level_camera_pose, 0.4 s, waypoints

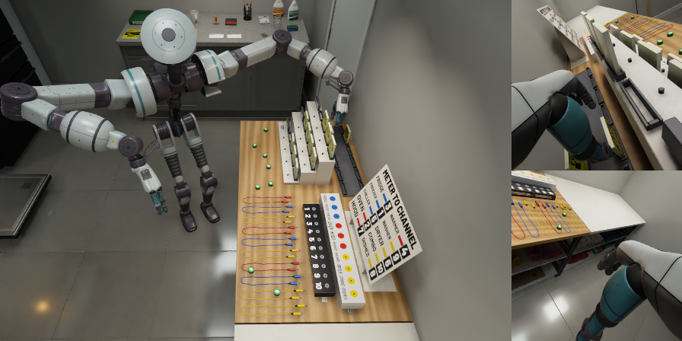R -409 1096 853, 0 100 0, 50 0 -86, 119, tips 21 -14 152, 30 130 154, 6 130 155. L 486 1185 1505, -14 99 -3, -4 2 100, 51, tips 21 -9 153, 21 -106 154, 9 -55 92. Base. Camera 2194, 1 73 68, 100 -1 0
R398774463500600500550500414119t500500500i500500500m500500500 L621796626486599497496502600051t500500500i500500500m500500500 B500500500

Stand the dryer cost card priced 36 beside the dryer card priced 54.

L621808626487599498495502600050
